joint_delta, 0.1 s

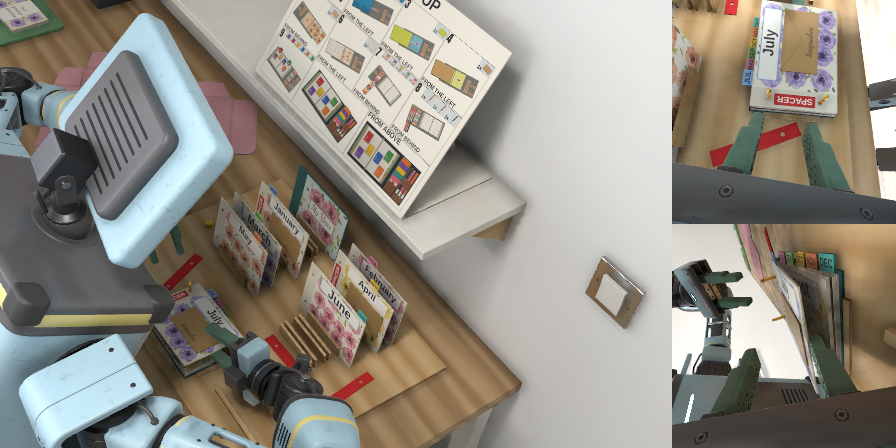R joints 126 62 -127 129 -1 29 -27, 330 -88 65, -17 95 -25, 0 -25 -97, 48. L joints 90 63 -61 139 97 -61 152, 345 119 86, -4 -67 -74, -99 11 -5, 38. Torso joints 338. Base. Camera -156 -919 1380, 45 53 -72, 82 -56 10

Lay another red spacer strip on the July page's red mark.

R504554515482439562515476 L547437477464495395418500 B500500500
